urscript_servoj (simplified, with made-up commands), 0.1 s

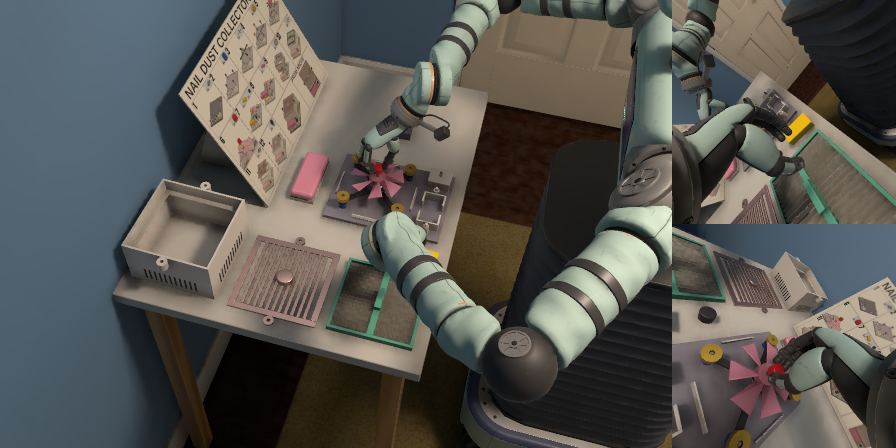R joints 74 38 -73 102 63 -74 79, 509 -4 90, -2 0 -100, 88 48 -2, 11, tips 13 28 104, 20 52 105, 5 52 105. L joints 53 76 -59 113 127 -63 -43, 400 212 96, 0 0 -100, 10 99 0, 33, tips 13 -16 104, 20 -62 105, 6 -62 105. Torso joints 221. Base. Camera 324 983 1166, 16 -60 -78, -96 -27 1
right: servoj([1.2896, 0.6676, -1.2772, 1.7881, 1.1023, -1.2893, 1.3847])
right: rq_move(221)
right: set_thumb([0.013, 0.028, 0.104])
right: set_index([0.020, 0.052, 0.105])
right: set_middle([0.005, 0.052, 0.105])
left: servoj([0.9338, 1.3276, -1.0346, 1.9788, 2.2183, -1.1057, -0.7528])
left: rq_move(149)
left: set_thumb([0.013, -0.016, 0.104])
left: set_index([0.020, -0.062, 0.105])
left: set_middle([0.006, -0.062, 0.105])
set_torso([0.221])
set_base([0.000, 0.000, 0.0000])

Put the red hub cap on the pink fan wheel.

right: servoj([1.2785, 0.6632, -1.2792, 1.7801, 1.0892, -1.2771, 1.3798])
right: rq_move(255)
right: set_thumb([0.014, 0.037, 0.101])
right: set_index([0.019, 0.047, 0.103])
right: set_middle([0.006, 0.047, 0.103])
left: set_thumb([0.013, -0.015, 0.104])
left: set_middle([0.005, -0.063, 0.105])
